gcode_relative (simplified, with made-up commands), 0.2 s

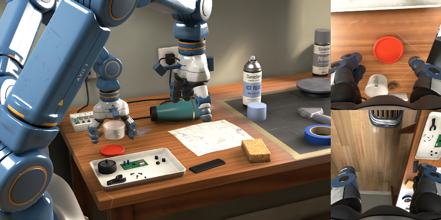R 447 20 295, 0 0 -100, 0 100 0, 115, tips 0 -72 116, 15 70 117, -15 70 117. L 369 478 56, 1 0 -100, -100 -2 -1, 87, tips 0 56 116, 15 -55 118, -15 -54 117. Camera 5 -1050 712, 31 88 -35, 94 -34 -3

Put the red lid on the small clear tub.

T2 G91 G1 X-3.3 Y-5.3 Z-16.3 A-0.1 B-0.1 C0.0 S86.3
